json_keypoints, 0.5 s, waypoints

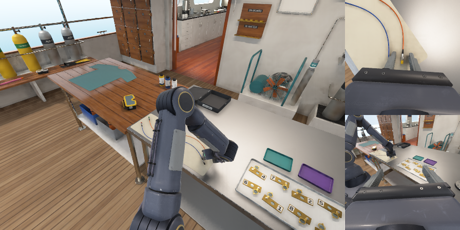R 300 -227 284, 48 86 -19, 88 -48 2, 110. L 475 410 17, 21 53 -82, 93 -37 0, 35. Base. Head 56 38. Camera 20 72 700, 44 65 -62, 83 -56 0
{"right": {"points": [242.6, -330.0, 306.7, 242.9, -195.7, 282.6, 356.7, -258.4, 285.1]}, "left": {"points": [450.2, 345.5, 115.4, 501.0, 399.5, 17.1, 449.8, 419.7, 17.1]}, "base": [0.0, 0.0, 0.000], "head": [0.979, 0.665]}

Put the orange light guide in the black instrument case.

{"right": {"points": [242.8, -329.9, 306.6, 243.1, -195.6, 282.6, 356.9, -258.3, 285.1]}, "left": {"points": [450.0, 345.1, 114.8, 484.4, 405.4, 16.4, 465.8, 412.8, 16.5]}}
